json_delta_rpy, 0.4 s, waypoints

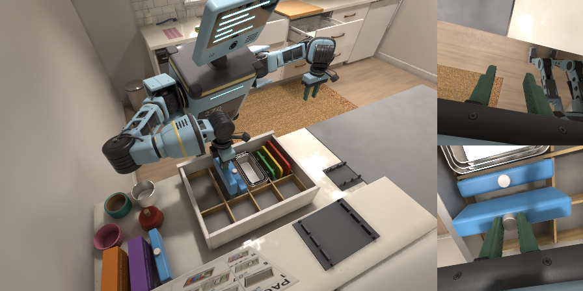R 397 -175 161, 0 0 -100, 99 -14 0, 20. L 300 390 196, 0 0 -100, -14 -99 0, 41. Base. Camera 825 -419 802, -60 32 -73, 52 85 -6

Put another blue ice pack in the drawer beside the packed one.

{"right": {"position": {"x": 0.4, "y": 1.3, "z": -7.7}, "rotation": {"roll": 0.0, "pitch": 0.1, "yaw": 0.0}, "grip": 0.00}, "left": {"position": {"x": -0.2, "y": 0.1, "z": 0.0}, "rotation": {"roll": 0.0, "pitch": 0.1, "yaw": 0.1}}, "base": {"forward": 0.1, "left": -0.2, "turn_left": 0.0}}
